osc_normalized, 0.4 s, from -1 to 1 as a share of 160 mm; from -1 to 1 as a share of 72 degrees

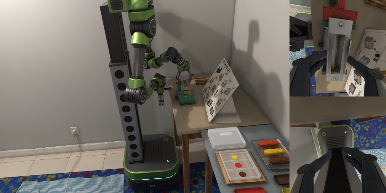R 141 -15 775, -1 -4 -100, 0 -100 4, 28, tips 0 -24 146, 12 22 147, -12 22 147. L 328 -32 943, 9 1 -100, 100 1 9, 46, tips 0 32 145, 12 -32 146, -12 -32 146. Base. Camera 134 -1433 1659, -7 86 -50, 99 1 -12

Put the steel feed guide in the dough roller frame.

[0.000, 0.000, 0.000, 0.000, 0.000, 0.000, 0.54, 0.000, 0.000, 0.000, 0.000, 0.000, 0.000, 0.000, 0.000, 0.000, 0.006, 0.000, -0.054, 0.000, 0.000, 0.000, 0.49, 0.000, 0.000, 0.000, 0.000, 0.000, 0.000, 0.000, 0.000, 0.000, 0.000, 0.000, 0.000]
